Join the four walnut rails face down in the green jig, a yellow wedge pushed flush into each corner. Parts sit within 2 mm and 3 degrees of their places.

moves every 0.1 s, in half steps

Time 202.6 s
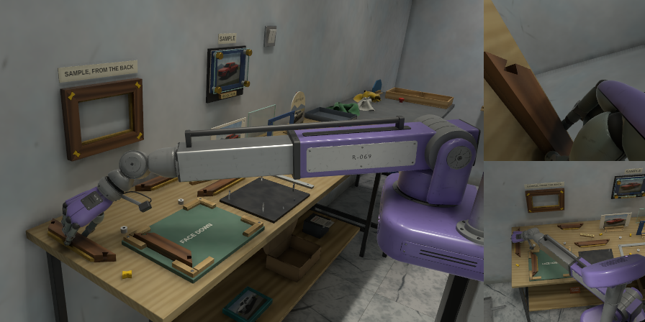C522 R409640458459588524442495419012t515525622i515570623m507533577r492529570l483531562e468592472

R502496499i501492499m500500497r500500496
R502496499m500500497l500500499
Rt500506498i500493499m500500498
Rt500508498
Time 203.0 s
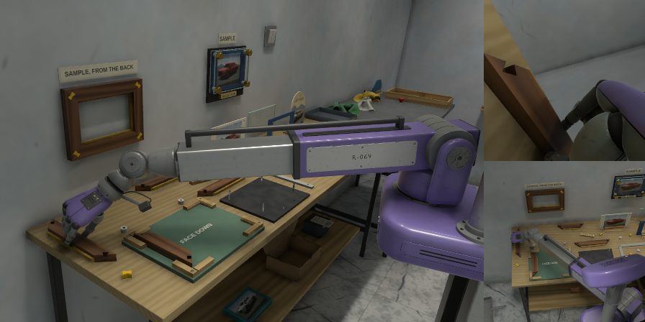C522 R409640458459588524442495419012t515524622i515569623m507533574r492529568l483531560e468592472

R503492501t501509498i501492499m500500499r499500498l501500500
R503482501t501510498i501491499m500500498r499500497l501500499
R503466501
R503452501m500500498r500500497l501500499
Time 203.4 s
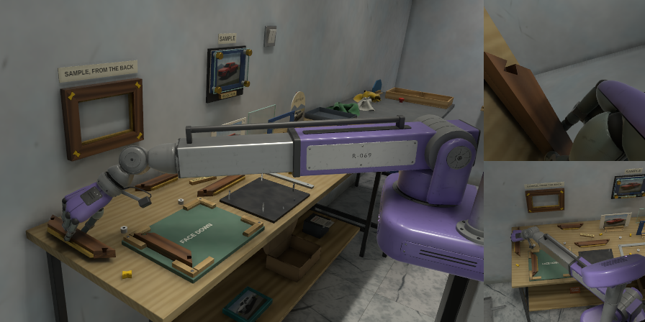C522 R409636458458588524442495419012t515524622i515569623m507533573r492529566l483531559e468590472

R503444501t500508498i501492499r500500497
R503444501i501493499
R501452502t500508498i501494499m500500501r500500499l501500501
R501466502t500507498i500495499m500500502l501500502
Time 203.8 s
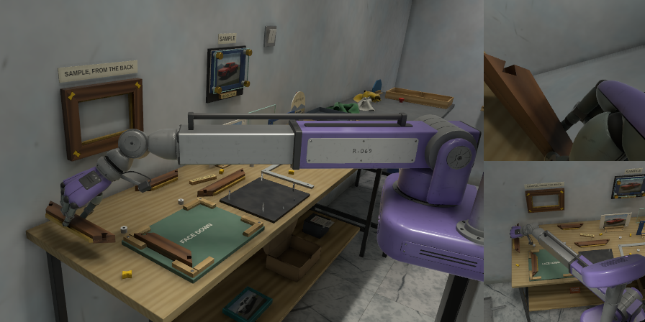C522 R409627458459588524442495419012t515524622i515569623m507533572r492529565l483531558e468581472

R501480502m500500503r499500501l501500503
R503490501t501510498i501491499
Rt501513497i502487498m500500499r499501498l501500501
Rm500500497r500500497l500500499
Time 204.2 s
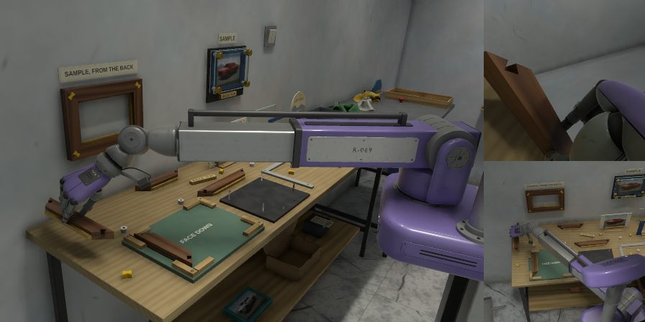C522 R409625458459588524442495419011t515525622i515569623m507533574r492529566l483530559e468579472

Ri502486498
Rt500511497i501489498m500500497r500500497l501500499 B499499500
B493495500
Rt501510498i501492499 B481487500
